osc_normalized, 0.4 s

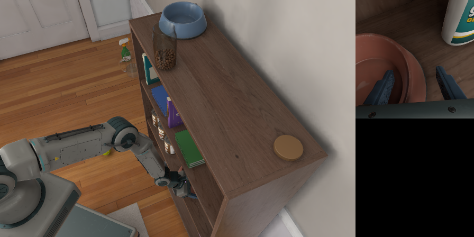R 472 -448 30, 27 -67 -69, -93 -37 0, 64. Camera -38 -557 1280, 56 23 -80, 37 -93 -1

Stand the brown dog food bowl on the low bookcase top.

[0.002, 0.000, 0.003, 0.000, 0.000, 0.000, 0.99]
